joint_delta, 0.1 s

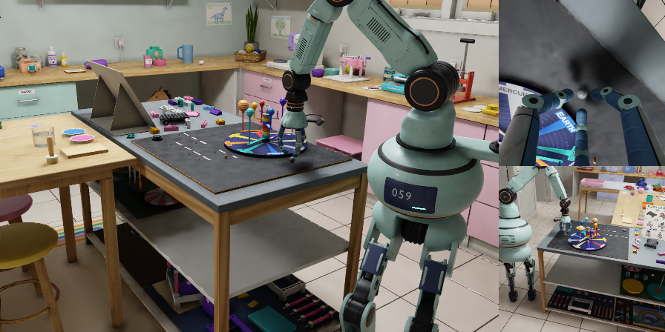R joints 96 42 115 19 26 -101, -85 -446 812, -1 1 -100, 98 -22 -1, 31, tips 0 -23 146, 20 12 146, -21 12 146. Torso joints 260. Base. Camera 1372 286 1331, -80 -50 -34, -54 84 2

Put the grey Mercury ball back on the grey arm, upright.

R500517498521484479501t500500500i500500500m500500500
